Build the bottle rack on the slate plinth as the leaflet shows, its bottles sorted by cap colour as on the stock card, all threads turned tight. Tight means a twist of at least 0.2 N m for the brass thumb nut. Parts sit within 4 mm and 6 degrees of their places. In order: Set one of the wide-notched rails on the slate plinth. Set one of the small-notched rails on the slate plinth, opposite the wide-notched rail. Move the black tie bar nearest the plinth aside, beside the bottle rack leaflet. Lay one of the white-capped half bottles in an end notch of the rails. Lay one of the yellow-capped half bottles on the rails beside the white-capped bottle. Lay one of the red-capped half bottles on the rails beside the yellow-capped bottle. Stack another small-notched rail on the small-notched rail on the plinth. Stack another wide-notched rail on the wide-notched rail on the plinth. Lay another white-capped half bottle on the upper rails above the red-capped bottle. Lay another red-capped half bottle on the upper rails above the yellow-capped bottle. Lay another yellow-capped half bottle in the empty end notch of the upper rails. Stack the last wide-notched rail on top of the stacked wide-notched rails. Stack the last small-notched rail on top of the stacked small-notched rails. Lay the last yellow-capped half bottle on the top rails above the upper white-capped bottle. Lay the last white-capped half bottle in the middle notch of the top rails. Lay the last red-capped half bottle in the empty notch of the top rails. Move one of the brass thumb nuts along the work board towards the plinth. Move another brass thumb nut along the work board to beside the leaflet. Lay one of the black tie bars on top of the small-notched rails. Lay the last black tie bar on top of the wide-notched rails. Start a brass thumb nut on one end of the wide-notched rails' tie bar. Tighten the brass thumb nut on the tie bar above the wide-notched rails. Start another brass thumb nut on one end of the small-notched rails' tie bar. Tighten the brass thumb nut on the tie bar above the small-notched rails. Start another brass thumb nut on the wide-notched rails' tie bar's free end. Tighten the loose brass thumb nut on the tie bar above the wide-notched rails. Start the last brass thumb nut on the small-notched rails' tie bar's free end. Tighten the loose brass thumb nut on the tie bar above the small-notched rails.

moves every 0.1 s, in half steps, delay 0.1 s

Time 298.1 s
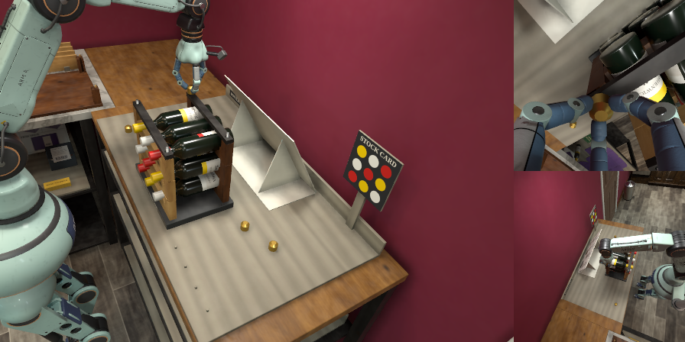C540 R465642510500600500441500420020t500484645i516510645m483509645e402564451

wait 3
R502502498t501516491i474486483m527490484
R502504498500498500500t500507497i488494495m512496495
R502504498500494500500t500499500i501500500m500501500
R502504498500484500500t500497500i502501500m498501500
R502504500500448500500t500496500i504502500m497502500
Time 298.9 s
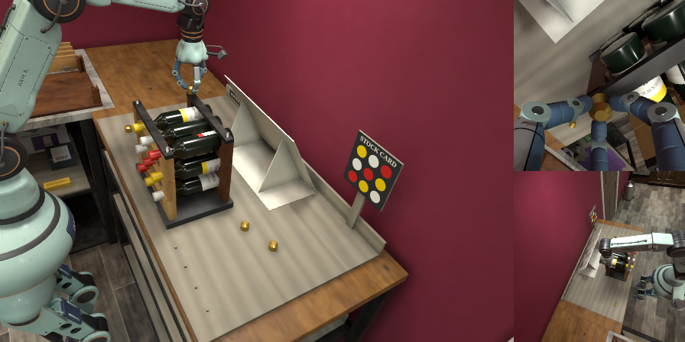C540 R465642510500600500444500417023t500482646i517511646m482510646e402564451

R500502500500412500500t500491500i507503500m495504500
R500500500500394500500t500492501i506502501m494505501
R500500500502392500500m497503501
R500500500502392500500
R500500500500390500500
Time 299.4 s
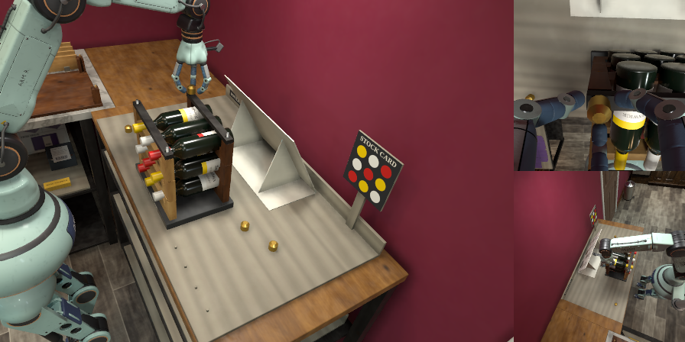C540 R465642510500600500524500403039t500473646i524514646m476515647e402564451

R500500500500390500500m500499500
R500500500500390502500
R500500500500390502500t500499500
R500500500500390500500
R500500500502392500500
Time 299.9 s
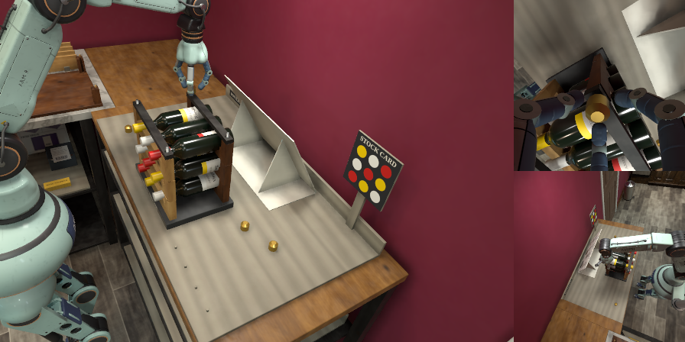C540 R465642510500600499596500471040t500472646i524514647m476514647e402564451

R500500500502392500500
R500500500500390500500
R500500500500390500500
R500500500500392500500
R500500500500390500500
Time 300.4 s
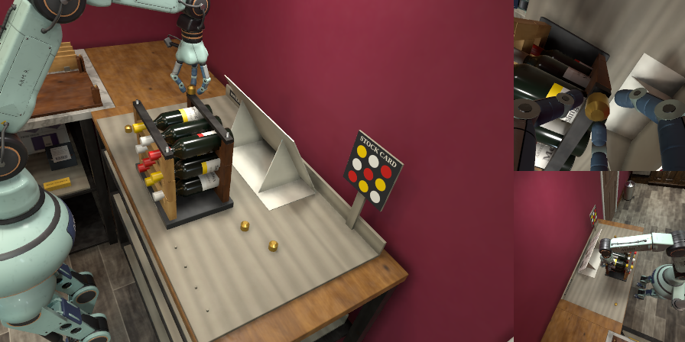C540 R465642510500600500575500566040t500472646i524514647m476514647e402564451

R500500500500390502500
R500500500500390502500
R500500500500390500500
R500500500500390500500
R500500500500392500500
